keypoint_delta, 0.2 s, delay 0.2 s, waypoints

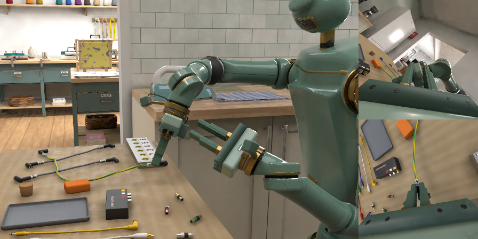R -57 322 990, -36 90 -23, -4 23 97, 9. L 46 219 900, -83 -38 41, 56 -60 57, 24. Camera 1192, 0 21 98, 100 -1 0

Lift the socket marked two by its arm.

R483478556510465438512475416 L475525553501502503501502503
